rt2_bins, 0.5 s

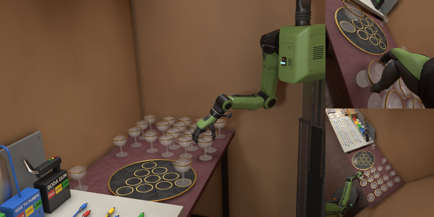R 406 -285 106, -3 -17 -99, 99 -16 0, 77, tips 15 1 125, 24 92 125, 6 93 125, -10 40 60. Base. Camera 1142 1239 774, -31 -91 -28, -94 34 -8

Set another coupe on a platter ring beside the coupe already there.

0 157 135 169 128 128 124 91 128 128 128 128 128 128 128 128 128 128 129 127 128 128 128
